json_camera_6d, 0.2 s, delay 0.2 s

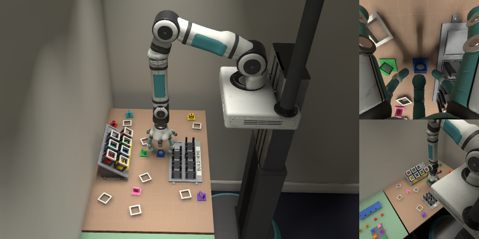R -94 143 1875, -4 76 65, 55 56 -62, 102, tips 0 -119 127, 111 -36 129, 22 31 146, 12 -17 93, -31 -10 147. Base. Camera 2219, 3 -76 -65
{"arm": {"position": [-0.094, 0.143, 1.875], "rotation": [0.833, -0.331, 0.444, 0.552, 0.561, -0.617], "gripper": 0.102, "thumb": [0.000, -0.119, 0.127], "index": [0.111, -0.036, 0.129], "middle": [0.022, 0.031, 0.146], "ring": [0.012, -0.017, 0.093], "little": [-0.031, -0.010, 0.147]}, "base": [0.000, 0.000, 0.000]}

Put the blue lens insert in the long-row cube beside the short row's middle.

{"arm": {"position": [-0.095, 0.143, 1.876], "rotation": [0.833, -0.331, 0.444, 0.552, 0.561, -0.617], "gripper": 0.097, "thumb": [0.000, -0.119, 0.127], "index": [0.111, -0.036, 0.129], "middle": [0.017, 0.023, 0.149], "ring": [0.012, -0.017, 0.093], "little": [-0.020, -0.007, 0.147]}, "base": [0.000, 0.000, 0.000]}
